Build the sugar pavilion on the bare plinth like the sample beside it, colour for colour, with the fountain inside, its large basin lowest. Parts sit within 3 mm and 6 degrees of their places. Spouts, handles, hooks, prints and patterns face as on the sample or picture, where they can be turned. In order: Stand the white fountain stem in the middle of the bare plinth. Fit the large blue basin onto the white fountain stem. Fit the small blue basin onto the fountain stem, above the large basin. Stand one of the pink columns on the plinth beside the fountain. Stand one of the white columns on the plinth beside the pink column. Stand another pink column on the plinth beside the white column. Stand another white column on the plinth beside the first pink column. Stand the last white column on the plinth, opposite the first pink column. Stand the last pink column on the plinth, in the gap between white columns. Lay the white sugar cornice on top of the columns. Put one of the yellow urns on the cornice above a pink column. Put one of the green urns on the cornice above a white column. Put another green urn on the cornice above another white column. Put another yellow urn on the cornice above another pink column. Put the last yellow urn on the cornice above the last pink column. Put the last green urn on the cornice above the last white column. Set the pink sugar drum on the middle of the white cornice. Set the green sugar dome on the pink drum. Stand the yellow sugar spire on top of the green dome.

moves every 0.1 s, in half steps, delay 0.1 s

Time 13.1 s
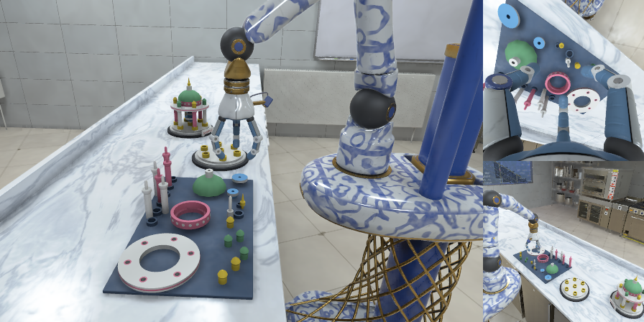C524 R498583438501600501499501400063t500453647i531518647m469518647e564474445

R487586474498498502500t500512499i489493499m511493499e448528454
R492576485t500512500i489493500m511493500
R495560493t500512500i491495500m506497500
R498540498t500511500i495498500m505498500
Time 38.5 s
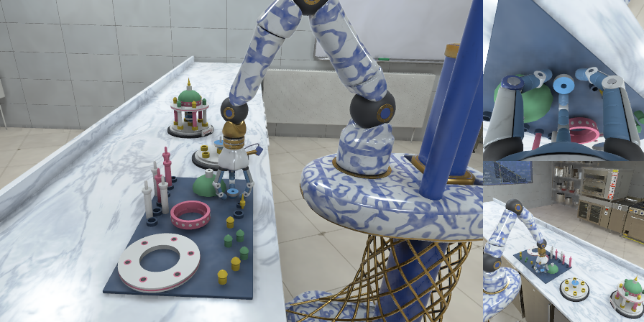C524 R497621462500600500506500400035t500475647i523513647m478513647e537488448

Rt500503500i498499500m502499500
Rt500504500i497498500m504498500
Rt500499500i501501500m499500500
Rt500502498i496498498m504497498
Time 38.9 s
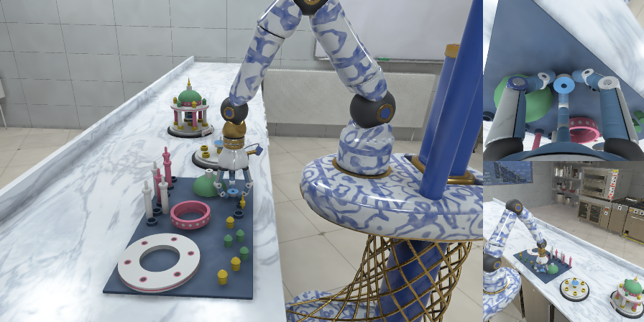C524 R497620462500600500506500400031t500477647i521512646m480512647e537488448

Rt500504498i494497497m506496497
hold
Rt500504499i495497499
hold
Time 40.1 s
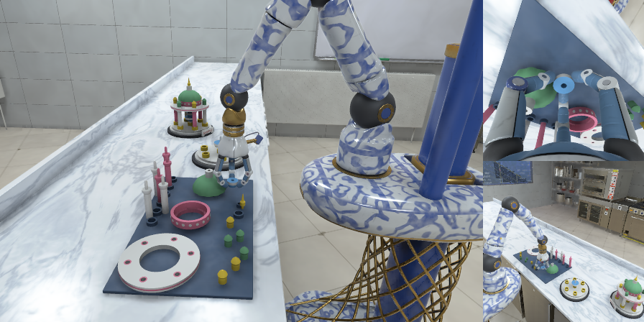C524 R497608466499600500506500400029t500478646i520511646m481511646e546481450

R482458601
R481472608
R481480608
R481480610e474516539
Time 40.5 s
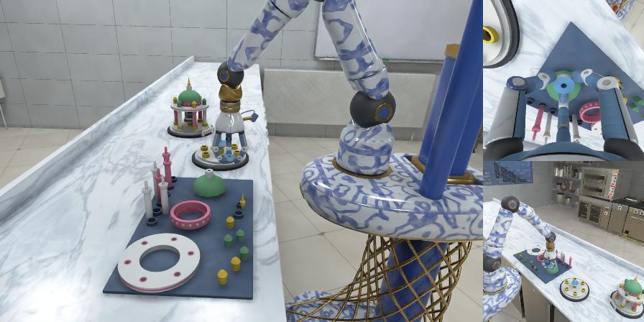C524 R493600487500600500506500400029t500478646i520511646m481511646e544481459

R481480610e473518539
R483480609e472522543
R483480609
R481480606
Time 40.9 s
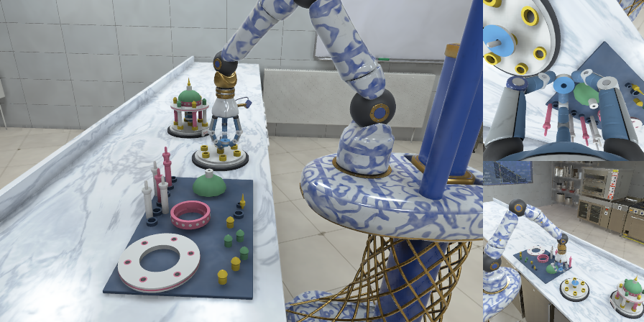C524 R489596510500600499507499400029t500478646i520511646m481511646e539486468

R482482602
R483488595
R488506573
R492524547
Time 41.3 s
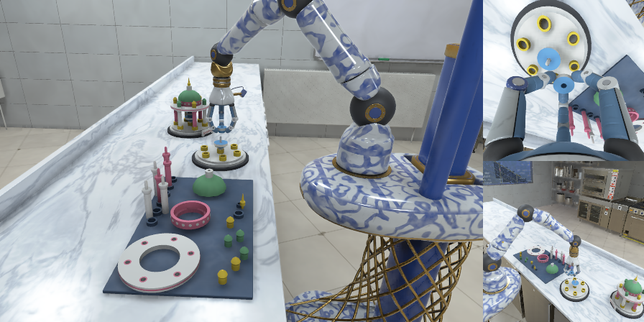C524 R486593531500600499506499400029t500478646i520511646m481511646e534492479

R497528524
R499522508
R500512500
hold
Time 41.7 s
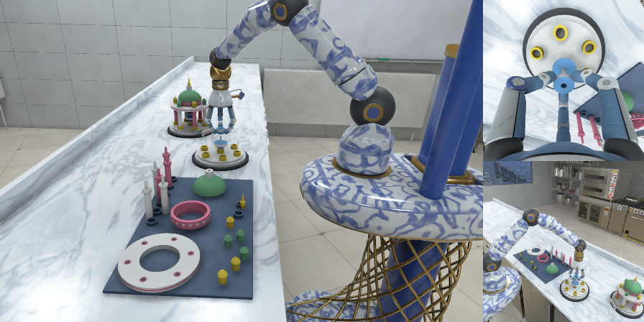C524 R485598536500600500506500400029t500478646i520511646m481511646e531495482

hold
hold
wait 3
R500500500500500498500
R500504500499500496500
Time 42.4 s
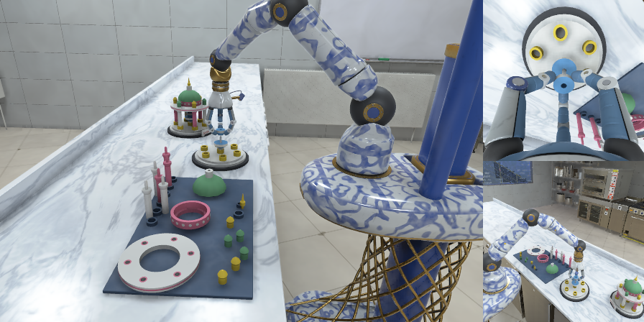C524 R485598536500600500506500400029t500478646i520511646m481511646e531495481

R500508500499500496500
R500508500
R500508500
R500510500
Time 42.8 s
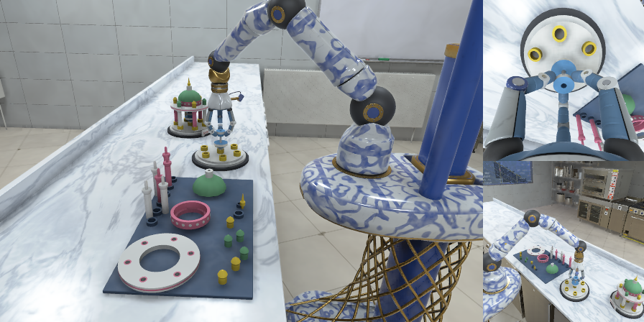C524 R485600536502600499506499400029t500478646i520511646m481511646e530497482

R500510500
R500510500
R500510500
R500510500e491506495
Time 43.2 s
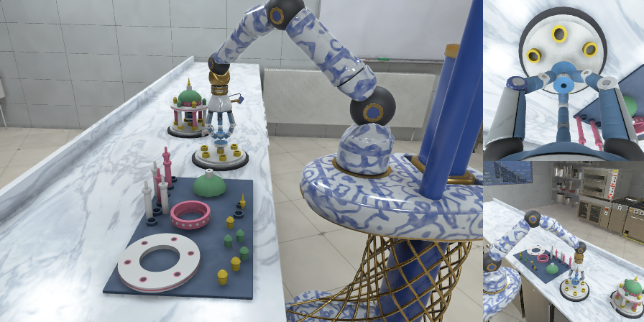C524 R485602536502600499506499400029t500478646i520511646m481511646e529498483

R500510500e491506495
R500508498e496504499
R502508500
R500510500
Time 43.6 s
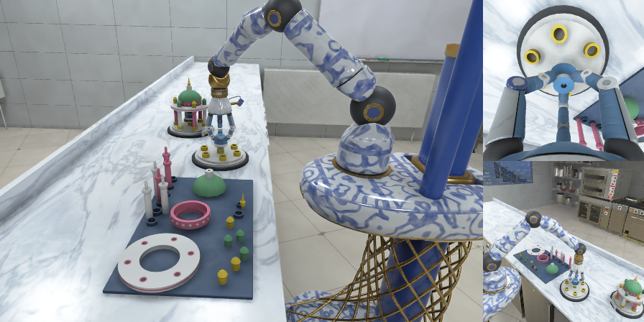C524 R485604536502600499506499400029t500478646i520511646m481511646e528499482

R500510500
hold
R500502500
hold
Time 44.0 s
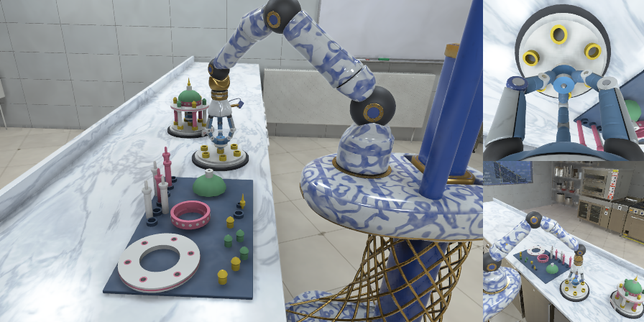C524 R485606536502600499506499400029t500478646i520511646m481511646e528499482

R500500500
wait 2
Rt500502499i498499499m502498499
Rt500501500i499500500m501500500
Rt500499500i501500500m499501500
Rt500498500i502501500m499501500
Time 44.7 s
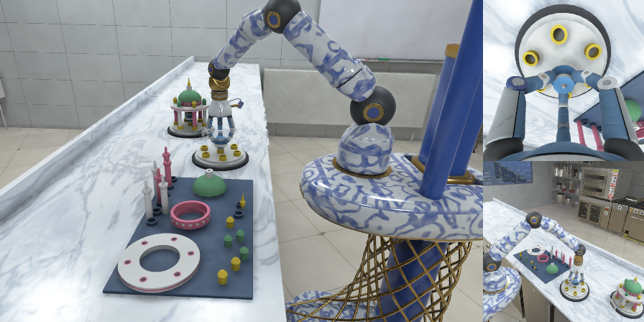C524 R485606536502600499506499400031t500477646i520512646m480512646e528499482

Rt500497500i502501500m498501500
Rt500497500i503502500m497501500
Rt500496500i503502500m496502500
Ri503502500
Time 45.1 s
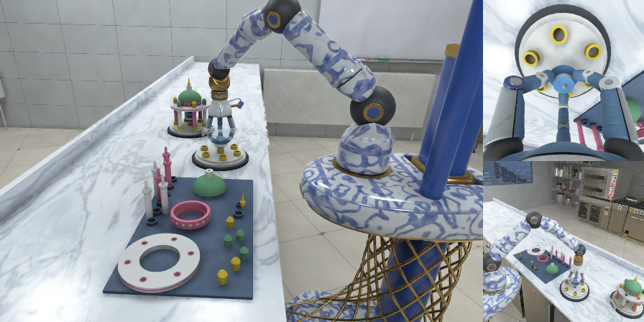C524 R485606536502600499506499400038t500473646i523513646m477513646e528499482

hold
Rt500499500
R500494500
R500482500
R497462495
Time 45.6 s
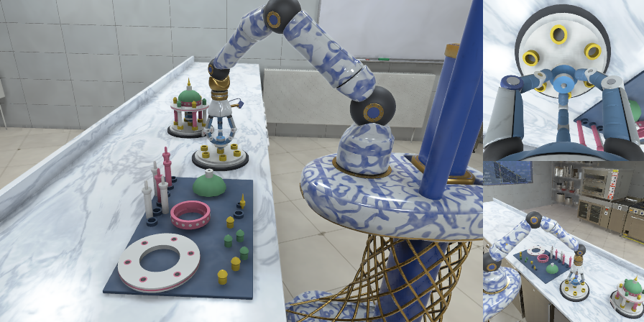C524 R485605536502600499506499400042t500471646i525515646m475514646e528498482

R489440488
R472434470
R453446445
R437464429500498500500
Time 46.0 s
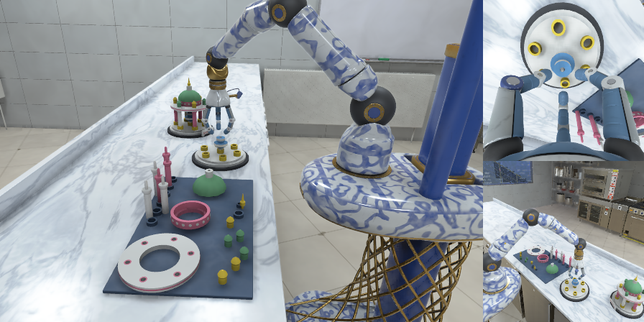C524 R481593531502600500506499400042t500471646i525515646m475514646e530494477

R430478422
R428484420500498500500e477514459
R430488420500498500500e475518460
R430488420500498502500e477520464
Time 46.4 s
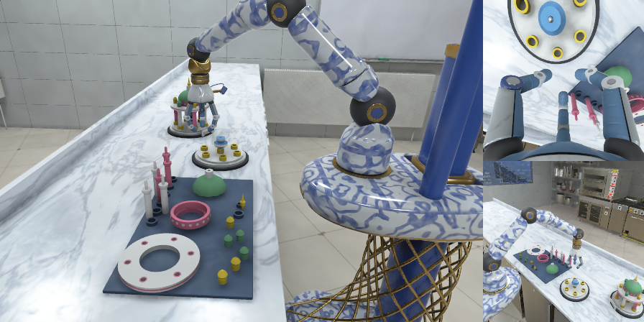C524 R466588515502600500508500400042t500471646i525515646m475514646e526497469

R430486420
R432488422500498502500
R435490427
R448500440
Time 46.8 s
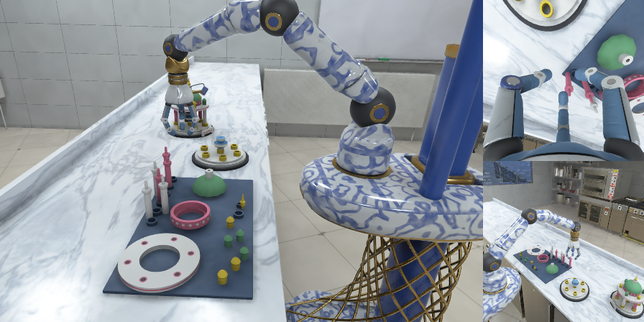C524 R452586498501600500509500400042t500471646i525515646m475514646e521502463

R462516456498498502500
R476526472
R489524488
R498516498
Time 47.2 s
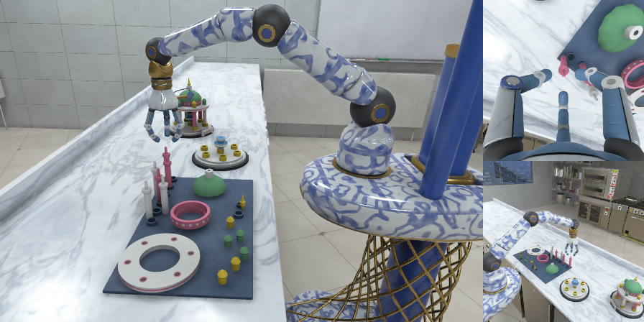C524 R444589490501600500510500400042t500471646i525515646m475514646e518507461

hold
hold
hold
hold
hold
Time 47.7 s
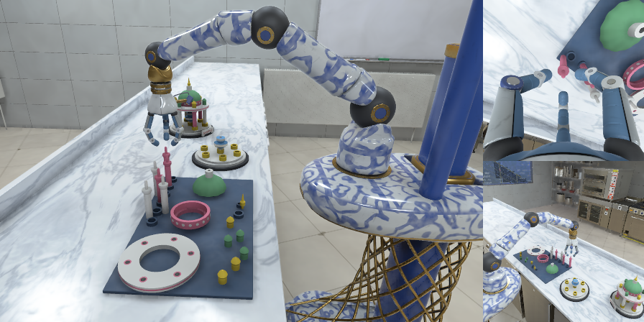C524 R444591490500600499510499400042t500471646i525515646m475514646e518507461

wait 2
R500510500t500501500i499500500
R500522500t500503499i496497499m504498499
R498536500t500501500i499499500m501500500
R500544500i499499500m501500500
R500548500t500504500i495497499m504498499
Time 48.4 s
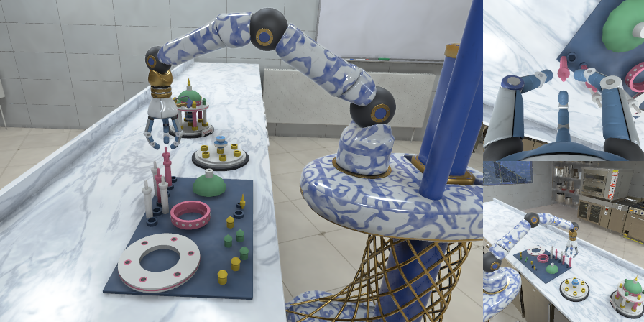C524 R444596490501600499510499400038t500472646i523513646m477513646e516510461

R500542500t500500501i500501500m499501500
R500532502t500502499i496498499m503498499
R502520502t500500501i501501501m499500501
R502510500t500503500i498498500m502499500
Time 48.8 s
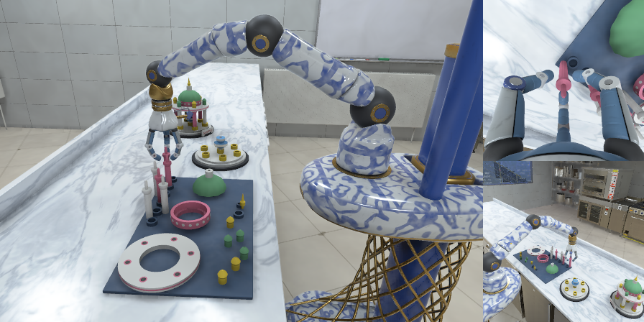C524 R444604490501600499510499400034t500474646i521512646m478513645e514512462

Rt500505499i495497498m505497499
Rt500499500i501501501m499500501
Ri503502501m498501501
Rt500501501i500500501m500500501
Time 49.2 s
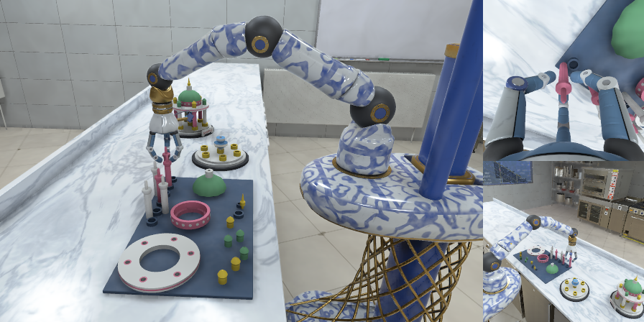C524 R444605490500600499510499400030t500476646i519511646m480511646e514512462

Rt500504500i496498500m504498500
Rt500505500m504498500
Rt500505500i496498500m504498500
Rt500505500i496498500m504498500
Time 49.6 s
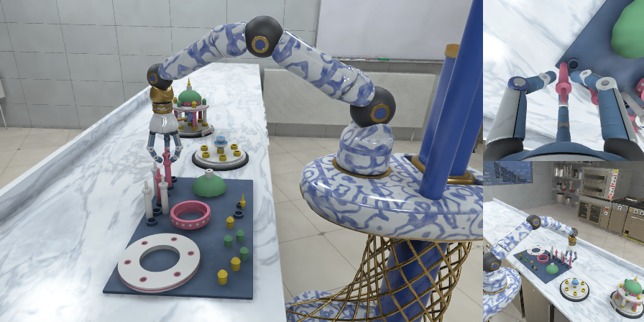C524 R444605490500600499510499400025t500480646i517510646m482510646e514512462

Rt500505500i496498500m504498500
Rt500505500i496497500m504498500
Rt500505500i496497500m504498500
Rt500501500i500499500m500499500
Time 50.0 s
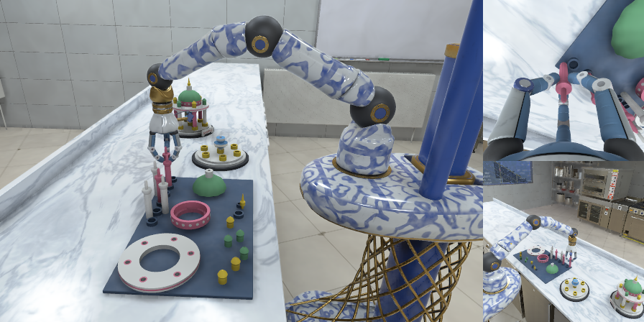C524 R444605490500600500510499400015t500485647i513508647m486508647e514512462

Rt500503498i496497497m504497497
Rt500504497i494497496m506496496
Rt500505498m506496497
Rt500505498i494497498
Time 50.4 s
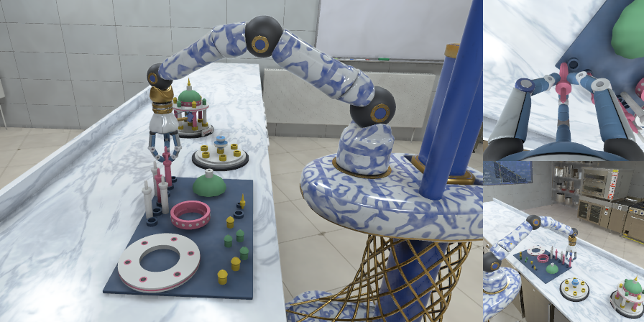C524 R444605490500600499510499400013t500486646i513507646m487508646e514512462

hold
hold
R500486500
R502470502e505490493
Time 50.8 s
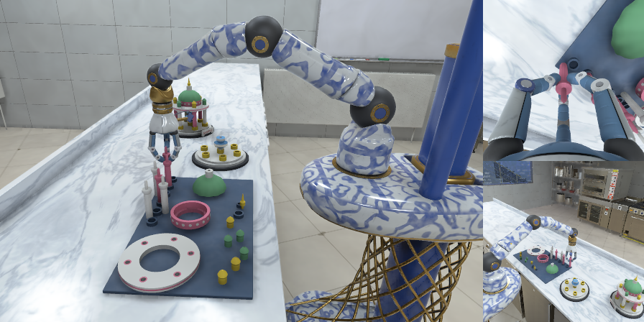C524 R444605490501600499510499400013t500486646i513507647m487508646e515512462

R510448515
R520436533
R538446562
R549464583
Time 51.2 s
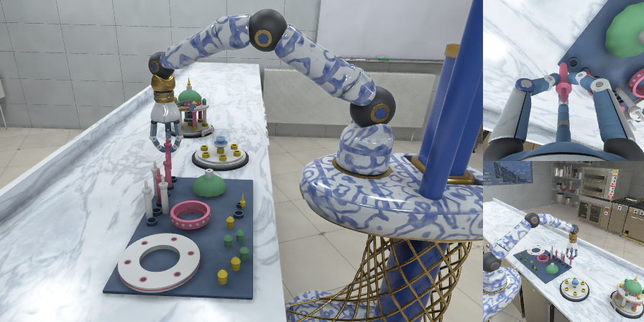C524 R447594495500600500510500400013t500486646i512507647m487508646e519505464

R556474594
R557478597
R558478595
R558478595e519486537
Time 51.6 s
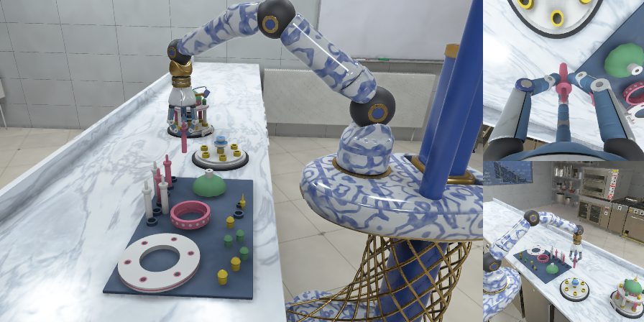C524 R459589514500600499510499400013t500486646i512507647m487508646e524500473

R556476594
R556476594
R558478595
R556484592
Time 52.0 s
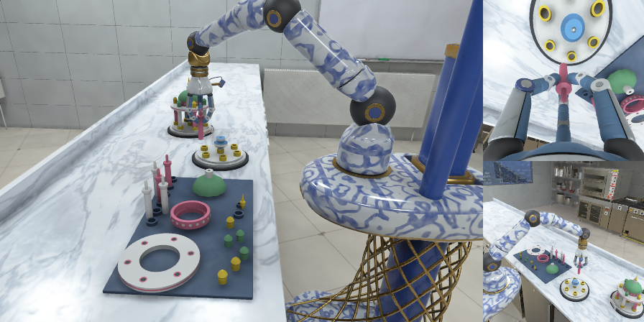C524 R471584534500600499510499400013t500486646i512507647m487508646e529498482

R549508583
R543534572
R528550546
R513552522500500500500
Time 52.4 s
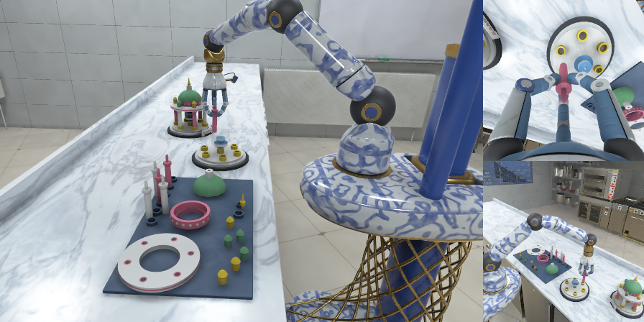C524 R481588551500600499510499400013t500486646i512507647m487508646e530501491

R505542505e487518504
R502526502
R500512500
hold
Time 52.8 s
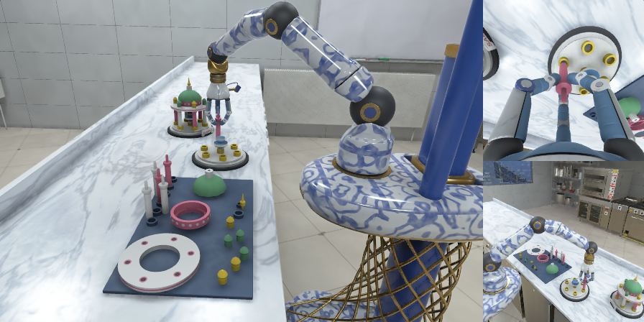C524 R482595553500600499510499400013t500486646i512507647m487508646e528504492

hold
hold
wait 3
R500500498500500498500
R499504496501500496500
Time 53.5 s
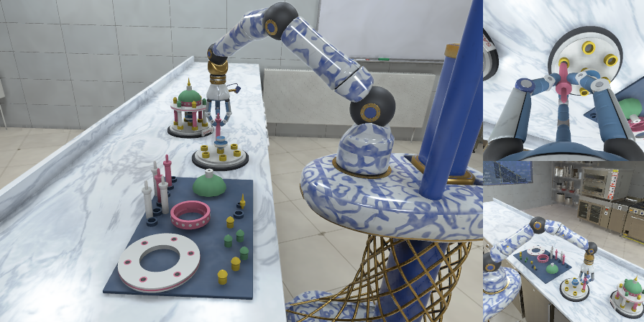C524 R482596553501600499510499400013t500486646i512507647m487508646e528504492

R499508496501500496500
R500508498i494497497m505498498
R500508500
R500510500
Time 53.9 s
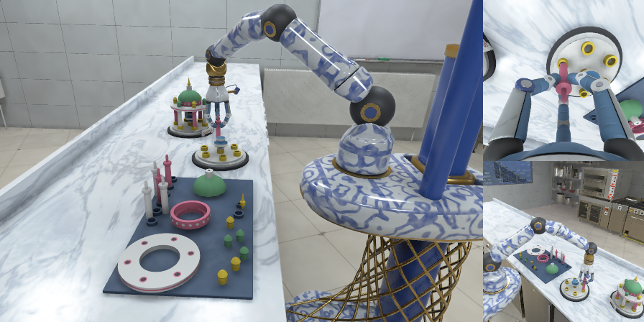C524 R482597552502600499510499400013t500486646i512508647m487508646e527505492

R500510500
R500508500
R500508500
R500510500
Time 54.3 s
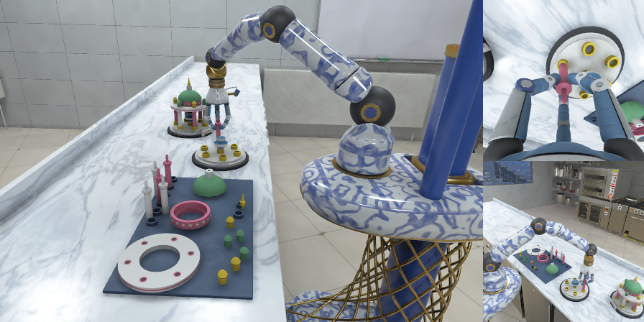C524 R482599552502600499510499400013t500486646i512508647m487508646e527506492

R500508500
R500504500
R500502500
hold
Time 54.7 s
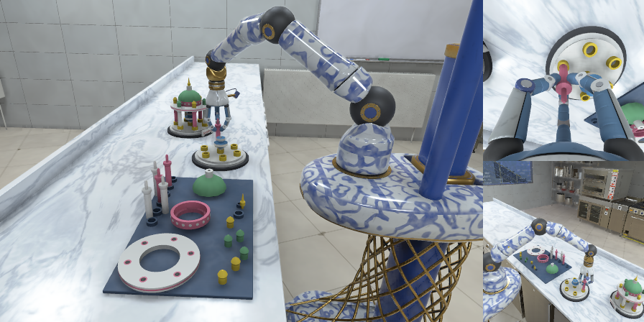C524 R482601552502600499510499400013t500486646i512508647m487508646e526507492

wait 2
Rt500502499i497498498m503498499
Rt500501500i499500500m501500500
Rt500499500i501500500m499501500
Rt500498500i501501500m498501500
Rt500497500i502501500
Rt500497500i503501500m497501500
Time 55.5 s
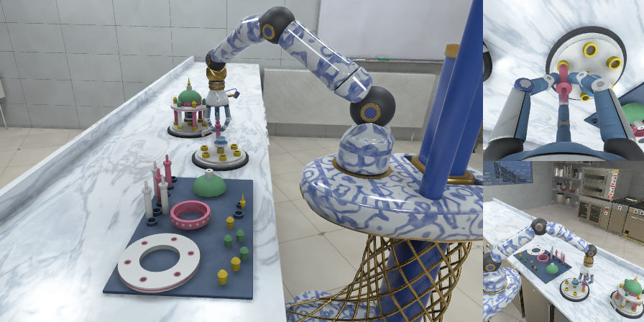C524 R482601552502600499510499400018t500484647i514509647m485509647e526506492

Rt500492500i507504500m493504500
Rt500492500i507504500
hold
Rm498501500
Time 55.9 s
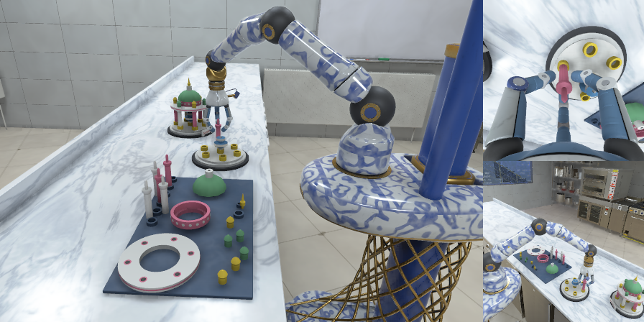C524 R482601552502600499510499400033t500475647i521512647m479513647e526507492

hold
hold
R500492500
R500480500
R499458496
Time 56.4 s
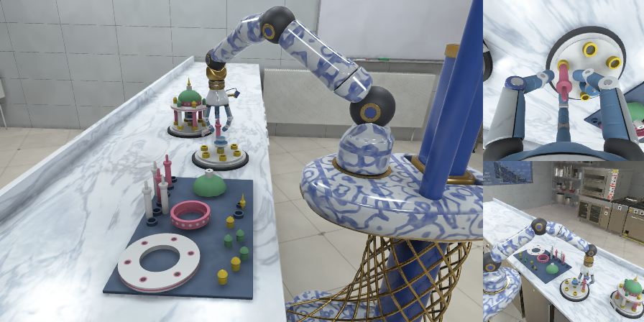C524 R482599552502600499510499400035t500475647i522513647m478513647e527506492

R495432489
R488418470
R477422446500498500500
R466442423500496500500
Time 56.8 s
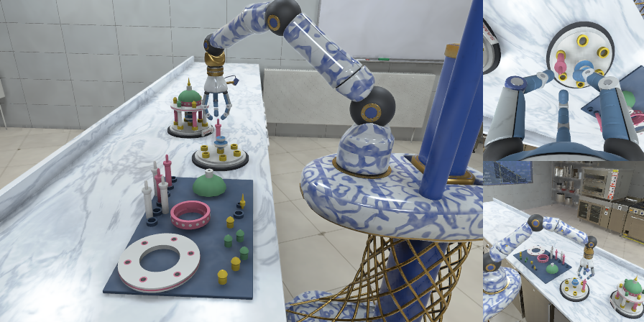C524 R479584546502600500510499401035t500475647i522513647m478513647e530499487

R458470405500496500500e496478443
R455490399500496500500
R454502397500494500500
R455506399
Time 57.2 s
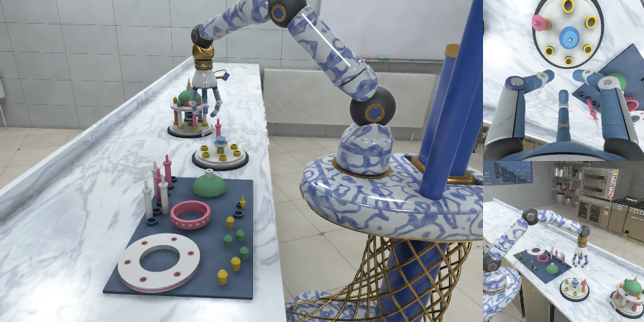C524 R470580525502600501514500401035t500475647i522513647m478513647e530495475

R454508397498496500500
R454506397498496500500
R456506397500494502500
R456508397500494502500e486508452
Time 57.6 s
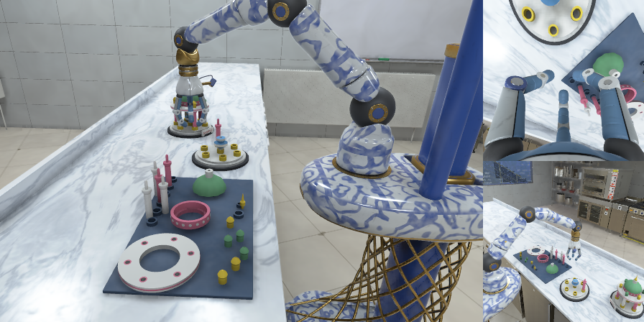C524 R460582503502600500517500401035t500475647i522513647m478513647e528495466

R456508397e482514453
R454508397498496500500e482518457
R454506397498494502500
R455506401
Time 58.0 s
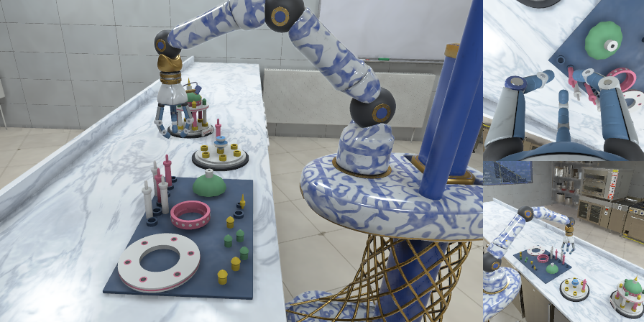C524 R450583481501600500521500402035t500475647i522513647m478513647e524498456

R458506405500496502500
R464516420
R474528440
R484532468500498500500
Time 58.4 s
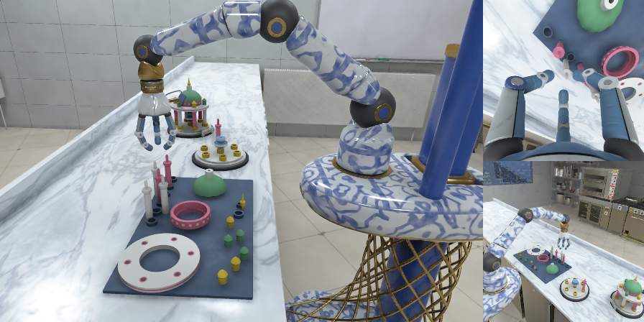C524 R443587464501600500522500403035t500475647i522513647m478513647e520504450

R494526485
R499516496
R500508500
hold
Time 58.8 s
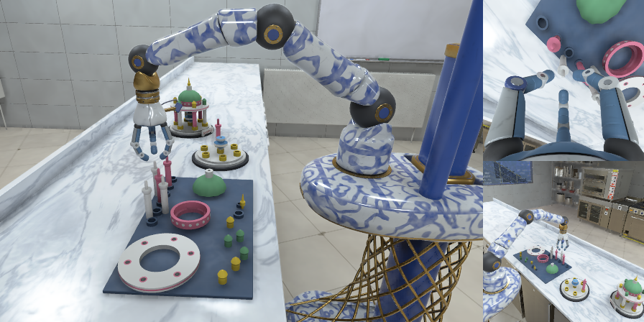C524 R442591462501600500523500403035t500475647i522513647m478513647e519506449

hold
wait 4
R500510500
R500520502
R500534502498500502500
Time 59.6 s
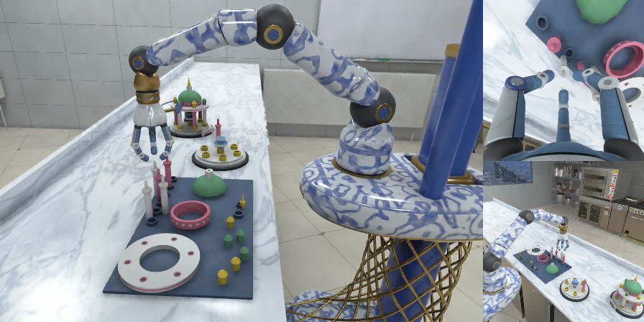C524 R442592463501600500523500403035t500475647i522513647m478513647e518507449

R502542502
R502546500e491516493
R500544500
R500532500
